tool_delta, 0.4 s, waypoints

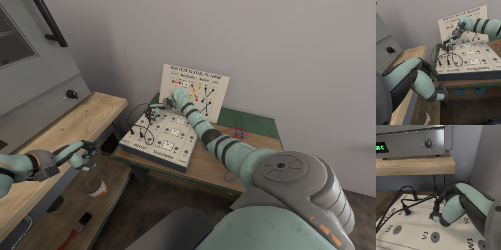R -159 493 454, -36 66 -66, -88 0 48, 2, tips 15 29 90, 16 49 92, 6 38 53. L -244 388 179, 47 88 8, 17 0 -98, 11, tips 14 -22 90, 14 -57 92, 6 -36 62. Base. Head -36 41. Camera 613, 7 75 66, 100 -9 0

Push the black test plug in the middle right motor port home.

R498498501502497502498t500503498i500495498m500500501 L499500500499498501501t500500500i500500500m500500500 B500500500 E505498
